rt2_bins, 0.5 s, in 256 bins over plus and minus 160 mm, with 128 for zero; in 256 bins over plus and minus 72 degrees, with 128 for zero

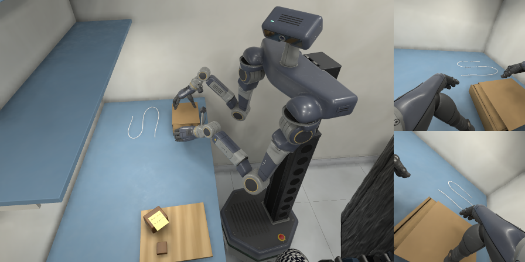R 388 -415 111, 2 -1 -100, 99 -17 2, 96, tips 15 -12 123, 21 106 124, 4 106 125, -12 107 121, -28 103 103. L 423 -208 102, -9 -70 -71, -99 13 0, 96, tips 15 12 123, 21 -105 125, 4 -107 126, -12 -107 122, -28 -105 102. Base. Camera 576 809 1026, -15 -73 -67, -97 23 -3

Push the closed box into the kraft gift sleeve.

0 127 125 120 128 128 128 1 128 128 128 128 128 128 128 128 128 128 128 128 128 128 128 127 124 121 128 128 128 0 128 128 128 128 128 128 128 128 128 128 128 128 128 128 128 128 128 128
